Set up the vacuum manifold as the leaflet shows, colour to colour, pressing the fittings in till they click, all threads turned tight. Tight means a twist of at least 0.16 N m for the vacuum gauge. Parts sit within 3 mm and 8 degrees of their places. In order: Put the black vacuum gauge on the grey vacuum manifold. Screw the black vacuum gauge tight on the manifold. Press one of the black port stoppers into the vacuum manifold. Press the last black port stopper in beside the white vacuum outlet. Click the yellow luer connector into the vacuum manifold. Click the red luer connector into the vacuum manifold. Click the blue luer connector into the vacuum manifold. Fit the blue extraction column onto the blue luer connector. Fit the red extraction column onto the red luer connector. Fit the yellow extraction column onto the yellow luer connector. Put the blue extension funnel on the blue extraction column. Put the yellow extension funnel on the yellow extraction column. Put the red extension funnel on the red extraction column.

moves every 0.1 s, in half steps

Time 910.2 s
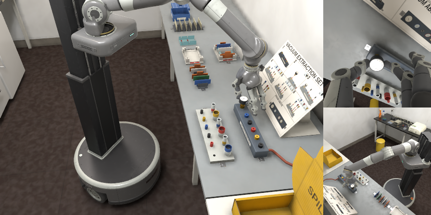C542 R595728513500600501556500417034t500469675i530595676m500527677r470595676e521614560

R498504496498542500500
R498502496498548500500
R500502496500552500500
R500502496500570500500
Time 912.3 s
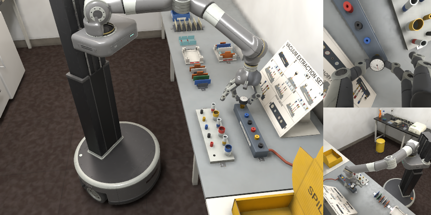C542 R595728513500600500409500542035t500470675i530595676m500528678r470595676e523629575

R498502500500496500500t500498500m500501500
R498502500500486500500t500497500m500503500
R498502498500452502500t500497500m500503500e500498494
R498500498500418502500m500503500
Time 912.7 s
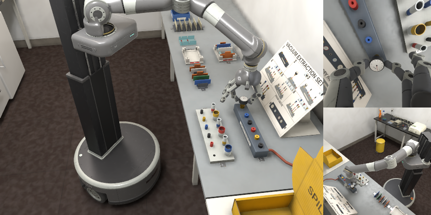C542 R595728513500600500403500525041t500466676i530595676m500530678r470595676e523629574

R500500500500404500500
R500498500502402500500
R500498500500402500500i500505497r500505497
R500500498500402500500i500517491m500501500r500517491e498480486
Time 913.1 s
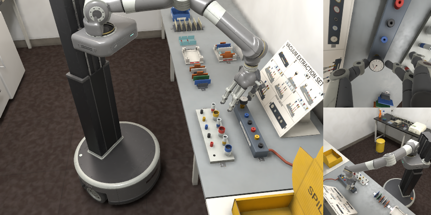C542 R595728513500600500408500461044t500465676i530595676m500532678r470595676e523623571

R500500500500402500500t500499500i500523486r500523486
R500500500500400500500i500519488r500519488
R500498498500402500500i500514490r500514490
R500498498502402500500i500509493r500509493e497484480
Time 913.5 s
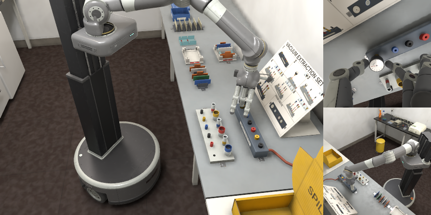C542 R595728513500600499469499405045t500465676i530618662m500533678r470618662e522618567

R502498500502402500500i500506495r500506495
R500502500500402500500i500503497r500503497
R500500500500402500500
R500498500500402500500i500502498r500502498
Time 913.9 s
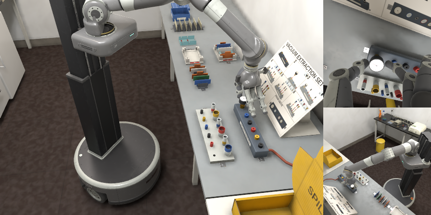C542 R595728513500600500543500410045t500465676i530622660m500533678r470622660e521615562

R500498500500402500500i500504496r500504496
R500500500500402500500
R500502500500402500500e495490480
R500498502500400500500i500503497r500503497
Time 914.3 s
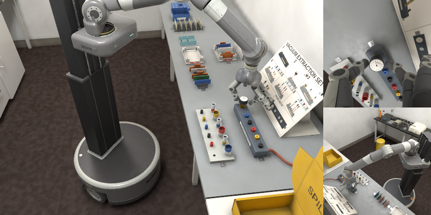C542 R595728513500600500594500465045t500465676i530622660m500533678r470622660e520611557

R498500502500402500500
R500500500500404500500t500504500i500503497m500496500r500503497
R500500500500412502500
R500498500500424500500t500504500m500496500
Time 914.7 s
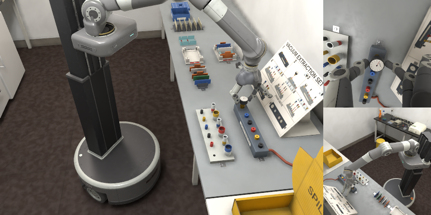C542 R595728513500600500593500537041t500467676i530621660m500531678r470621660e519609551

R500500500500456500500t500504500m500496500
R500500500500496500500t500501500m500498500
R500500500500546500500t500506498i500502499m500490497r500501499
R500500500500588500500t500511497i500498502m500482495r500498502e509512528
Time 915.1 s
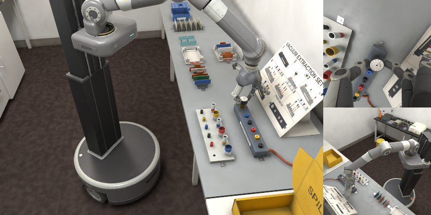C542 R595728513500600500591500541038t500468676i530621660m500529678r470621661e518608550

R500500500500606500500t500514496i500494505m500479493r500494505
R500500500500608500500i500492506r500492506
R500500500500608500500t500515496i500492506m500479493r500492506
R500500500500608500500i500493505r500493505
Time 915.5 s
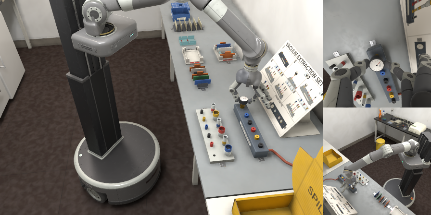C542 R595728513500600500592500461035t500469675i530614666m500527677r470613667e520612557

R500500500500608500500i500492505r500494504
R500500500500608500500i500492505e507520530
R500500500500606500500
R500500500500606500500i500494504r500497502
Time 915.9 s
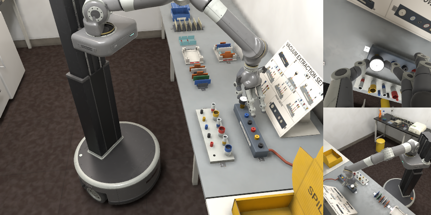C542 R595728513500600500533500406035t500469675i530606671m500527677r470607670e522616563

R500500498500608500500
R500500498498608500500
R500500500498606500500i500499500
R500500500500606500500e501524526
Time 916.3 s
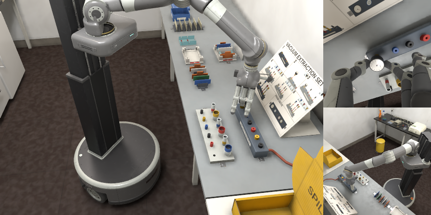C542 R595728513500600500453500412035t500469675i530601674m500527678r470605672e522620567

R500500500500606500500
R498500500500604500500i500498501
R498500500500602500500i500496502
R498500500500602500500
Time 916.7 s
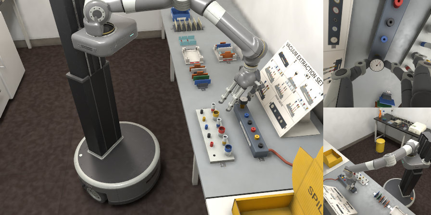C542 R595728513500600500404500473035t500469676i530600674m500527678r470605672e523625572

R500500500500602500500e499528520
R500500500500600500500
R498500500500570500500
R498500500500528500500
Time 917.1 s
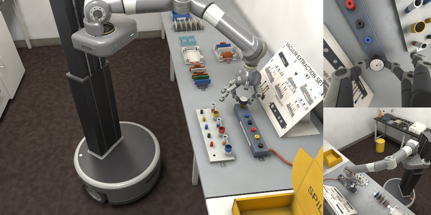C542 R595728513500600500407500537035t500469676i530598675m500527678r470605672e523630575

hold
hold
Rt500509498i500499500m500486496
R500500500500498500500t500502499i500499500m500497499
R500500500500496500500t500499500i500501500m500501500
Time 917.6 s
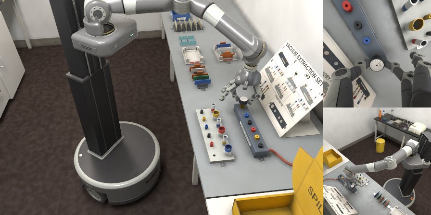C542 R595728513500600500409500542035t500469676i530597676m500527678r470605672e523630575

R500500500500486500500t500498500i500501500m500502500
R500500500500452500500t500497500m500503500
R498500500500418500500t500497500m500503500
R500498498500402500500t500497500
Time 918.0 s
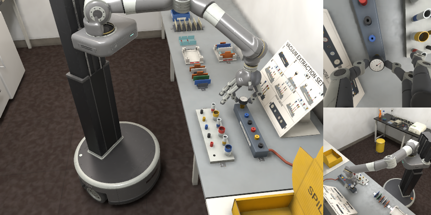C542 R595728513500600500400500508042t500466676i530598675m500531678r470605672e523627573

R500500498500400500500t500499500i500509495m500502500r500506496e498480486
R500500500500400500500i500514491r500510493
R500500498500400500500i500515490m500501500r500510493
R500498498500400500500i500515490m500501500r500510492
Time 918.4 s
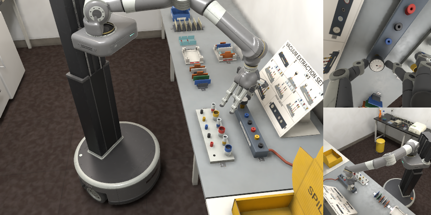C542 R595728513500600500423500436045t500465676i530609669m500533678r470613667e523622570

R500498500500400500500i500513490r500510492
R500498500500400500500i500510492r500509492e496482486
R500500500500402500500i500505495
R500500498500402500500i500503497r500503497
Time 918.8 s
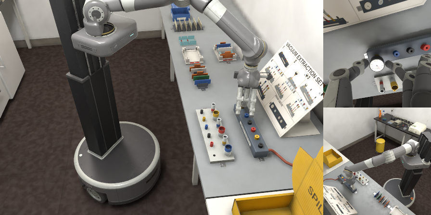C542 R595728513500600500490500401045t500465676i530619662m500533678r470623659e522618566

R500500500500400500500i500503497r500502498
R500498500500400500500
R500500500500402500500i500503497
R500500500500402500500e499490480
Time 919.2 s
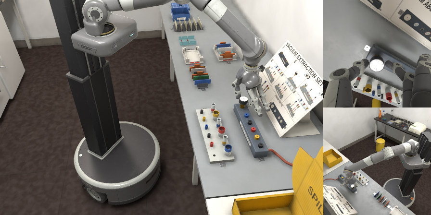C542 R595728513500600500562499421045t500465676i530617664m500533678r470624657e521613560

R500500502500400502500
R500500502500400500500
R500498500502402500500
R500498500500402500500i500506495
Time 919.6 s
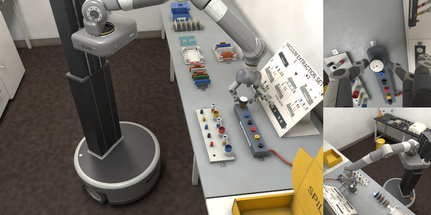C542 R595728513500600500599500487045t500465676i530616665m500533678r470624657e520611555

R500500500500402500500t500504500i500509492m500496500
R500500502500410500500t500505500m500495500
R500498500500424500500
R500500500500458500500t500499500m500495500
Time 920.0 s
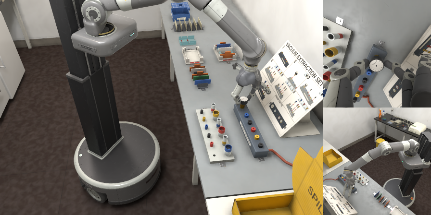C542 R595728513500600500585500553039t500467676i530619662m500529678r470624657e518608550

R500500500500496500500t500502499m500498499r500500501
R500500500500542500500t500507498i500502498m500490497r500496504e505506518
R500500500500580500500t500514496i500498501m500483494r500493506
R500500500500598500500t500515496i500495504m500480493r500493506
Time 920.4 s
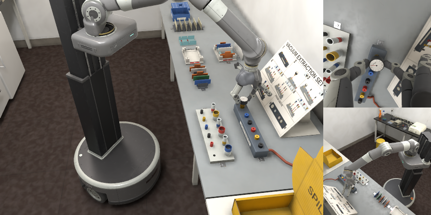C542 R595728513500600500596500529036t500468675i530618663m500527677r470622660e519609552

R500500500500600500500t500515496i500494504m500480493r500492506
R500500500500598500500i500496503r500492506
R500500500500598500500i500497502r500492506
R500500500500598500500r500492505
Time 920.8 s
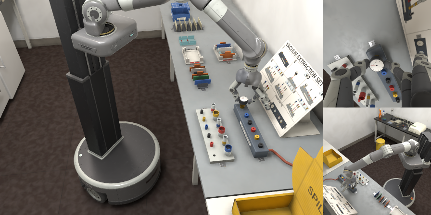C542 R595728513500600500589500454035t500469675i530608670m500527677r470613667e520612557

R500500500500598500500m500479493r500492505e507518526
R500500500500598500500i500501499r500492505
R500500500500598500500r500492505
R500500500500598500500r500492504
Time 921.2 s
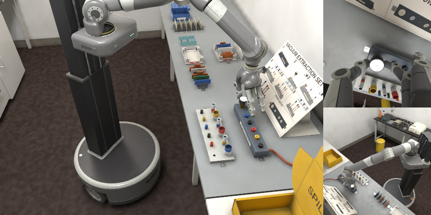C542 R595728513500600500542500409035t500469675i530605672m500527677r470605672e522616562

R498500500500598500500e505522526
R498500500500598500500
R500500500500600500500r500496501
R500500500500600500500
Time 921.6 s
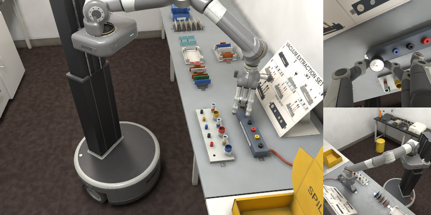C542 R595728513500600500458500409035t500469675i530603674m500527677r470597675e522620567

R498500500500598500500
R498500500500598500500
R500500502500598500500
R500500502500598500500e501528522
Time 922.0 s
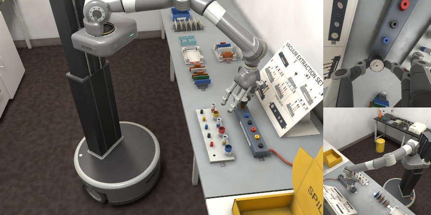C542 R595728513500600500407500463035t500469675i530603674m500527677r470594676e523624571

R500500502500598500500
R500500502500598500500
R500500502500592500500
R500500502500556500500
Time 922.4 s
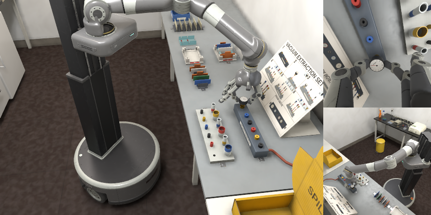C542 R595728513500600500406500535035t500469675i530603674m500527677r470594676e523630574

R500500502500518500500
hold
hold
R500500500t500507498i500503498m500489497
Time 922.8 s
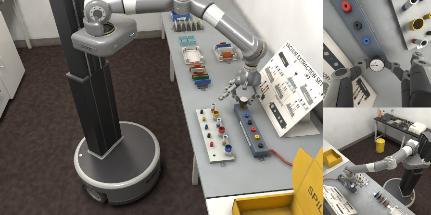C542 R595728513500600500410500543035t500469675i530603674m500527677r470594676e523630575

R500500500500496500500t500500501i500501500m500499500
R500500500500494500500t500498500m500501500
R500500500500486500500t500497500m500503500
R500500500500450500500t500497500m500503500
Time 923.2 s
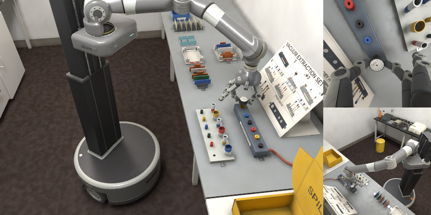C542 R595728513500600500406500533040t500467676i530603673m500530678r470594676e523630575

R500500498500416500500t500498500r500502499
R500498496500400500500i500503498m500502500r500506498e498482488
R498500498500398500500i500510493r500513493
R500500500500398500500t500499500i500513491m500502500r500520489
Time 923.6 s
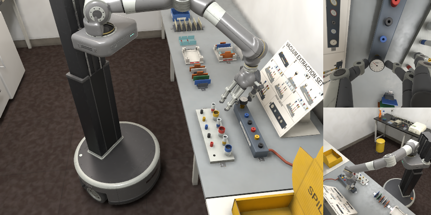C542 R595729513500600500405500468043t500465676i530606671m500532678r470600674e523626572

R500498500500398500500i500516488r500519488
R500498498500398500500i500512490r500517488
R500500498500398500500i500509493r500510492
R500500500500398500500r500507494e496480484
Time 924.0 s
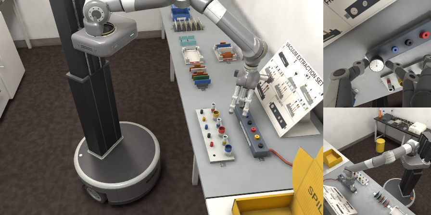C542 R595729513500600500465500406045t500465676i530623659m500533678r470622659e522620567

R500500500500398500500i500503497
R500498500500398500500i500501499
R500500500500400500500
R500500500502400500500e497488478
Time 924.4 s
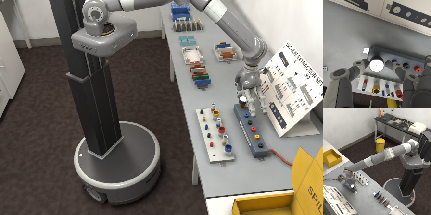C542 R595729513500600500542500409045t500465676i530625657m500533678r470624657e522615563

R500500500502398500500
R502498500500398500500
R500498500500398500500
R498500500500398500500
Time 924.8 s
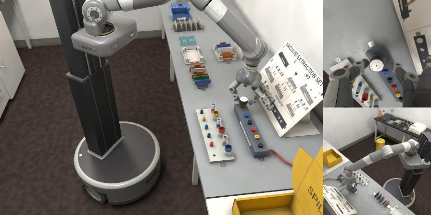C542 R595728513500600500590500457045t500465676i530625657m500533678r470624657e520612557

R500500500500398500500
R500500502500400500500
R500500500500402500500t500504500m500497500e495492482
R500498500500410500500t500505500m500496500
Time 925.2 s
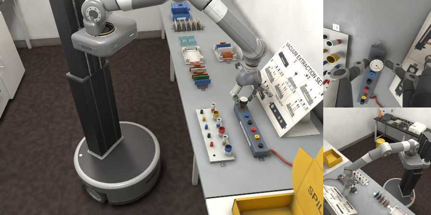C542 R595728513500600500591500541043t500466676i530625657m500532678r470624657e519610552

R500498500500424500500t500505500
R500500500500456500500t500499500m500496500
R500500500500494500500t500499500m500496501
R500500502500544500500t500502499m500499500
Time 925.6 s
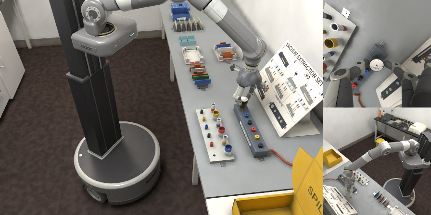C542 R595728513500600500581500559039t500466676i530625657m500529678r470624657e518609549

R500502500500584500500t500508498i500497503m500493498r500497502
R500502498500600500500t500514496i500493506m500485494r500493506
R500500500500600500500t500516496m500479493r500492506
R500500500500600500500t500515496i500492506r500492506
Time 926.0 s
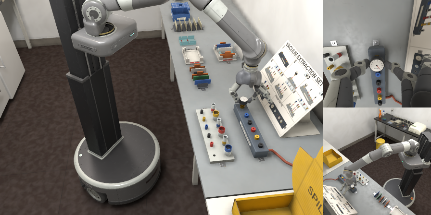C542 R595729513500600500599500488035t500469676i530619662m500527677r470618662e520611554

R500500500500600500500t500515496i500492506r500492506e507516530
R500500498500600500500i500492506m500479493r500492505
R500498498500600500500i500492505r500492505
R500500498500600500500i500492505r500492505
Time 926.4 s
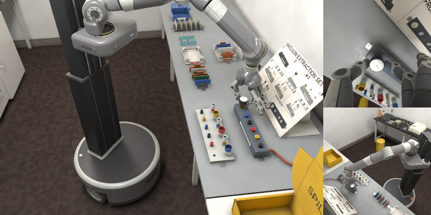C542 R595729513500600500563500422035t500469676i530609669m500527677r470608668e521614560

R500500498500602500500i500492505r500492505
R500498500498600500500i500492505r500493504
R500500500498600500500i500492504r500492504e505520528
R500500500500600500500r500493504
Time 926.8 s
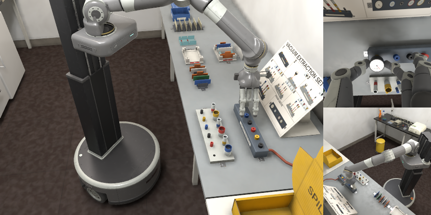C542 R595729513500600500490500401035t500469676i530600674m500527677r470600673e522618565

R500500500500600500500
R500500500500600500500i500496502r500496502
R500500500500600500500e501524524
R500500500500600500500
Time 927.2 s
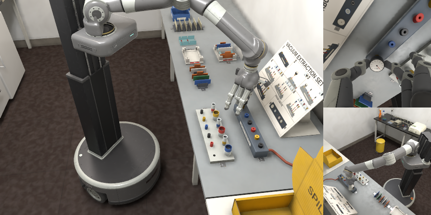C542 R595729513500600500423500436035t500469676i530596676m500528677r470595676e523623569

R500500500500600500500
R500500500500602500500
R500500500500602500500
R500500500500600500500
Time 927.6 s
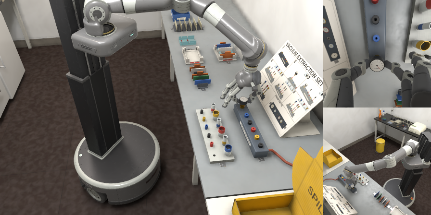C542 R595729513500600500400500509035t500470676i530595676m500528678r470595676e523627573

R500500500500592500500e500524516
R500498500500558500500
hold
R500500500500502500500
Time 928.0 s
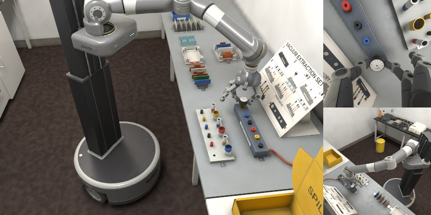C542 R595729513500600500410500543035t500470676i530595676m500528678r470595676e523631575

hold
hold
Rt500507498m500489497
R500498500500498500500t500499500m500499500
R500500500500494500500t500498500m500501500
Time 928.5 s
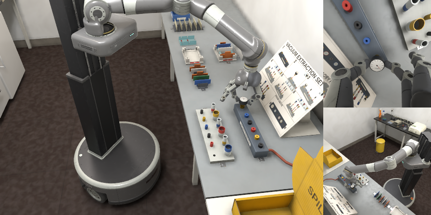C542 R595729513500600500409500542036t500469676i530595676m500529678r470595676e523631575

R500500500500486500500t500497500m500502500
R500500500500454500500t500497500m500503500
R500500498500420500500
R500500498500404500500
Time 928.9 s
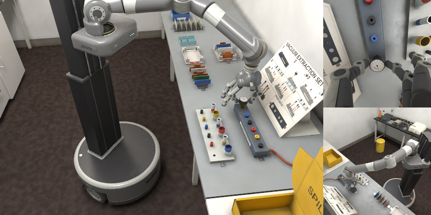C542 R595729513500600500400500499043t500466676i530595676m500532678r470595676e523628573

R500498500500402500500t500499500i500513493m500501500r500514493e498478488
R500498500500402500500t500499500i500519490m500501500r500520489
R500500498500402500500i500519489m500501500r500520488
R500500498500402500500i500515490r500516489e498482484
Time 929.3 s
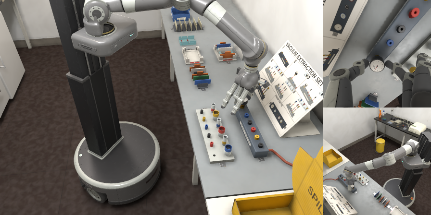C542 R595729513500600500428500430045t500465676i530614666m500533678r470613666e523623569

R500498498500402500500i500511491r500512491
R500498500500402500500i500510491r500509493
R500498500500402500500i500508493
R500500500500402500500e496484486
